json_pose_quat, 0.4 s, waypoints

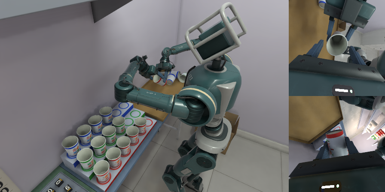R 368 -131 1056, -17 70 -69, -93 12 36, 52. L 386 -100 1093, -37 -60 -71, -91 6 41, 82. Base. Camera -64 815 1703, 41 -69 -60, -86 -51 -1
{"right": {"position": [0.368, -0.131, 1.056], "rotation": [0.154, -0.556, 0.733, 0.359], "gripper": 0.052}, "left": {"position": [0.386, -0.100, 1.093], "rotation": [0.373, 0.681, -0.626, 0.075], "gripper": 0.082}, "base": [0.000, 0.000, 0.000]}

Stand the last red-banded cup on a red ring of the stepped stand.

{"right": {"position": [0.368, -0.132, 1.056], "gripper": 0.050}, "left": {"position": [0.382, -0.106, 1.086], "gripper": 0.058}}
